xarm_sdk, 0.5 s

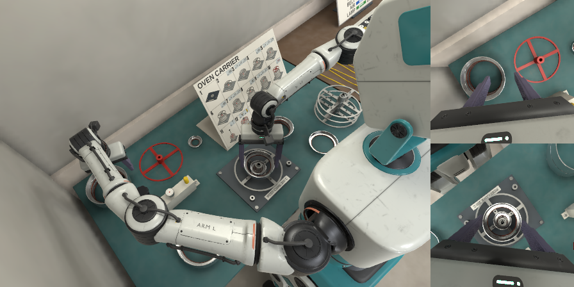R 350 65 69, -15 13 -98, 62 78 0, 108. L 623 480 93, 18 -6 -98, -25 -97 1, 69. Base. Camera 31 403 895, 49 -27 -83, -58 -81 -8
right.set_servo_cartesian([349.7, 65.5, 68.7, 179.7, -11.4, 141.7])
right.set_gripper_position(719)
left.set_servo_cartesian([622.8, 480.3, 92.7, 179.5, -11.1, -14.4])
left.set_gripper_position(461)
base.move(0.0, 0.0, 0.0)

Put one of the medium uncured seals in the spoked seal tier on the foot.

right.set_servo_cartesian([349.7, 65.4, 66.3, 179.7, -11.5, 141.7])
right.set_gripper_position(653)
left.set_servo_cartesian([624.2, 478.1, 81.5, 180.4, -11.7, -14.6])
left.set_gripper_position(195)
base.move(-0.2, 0.0, 0.0)
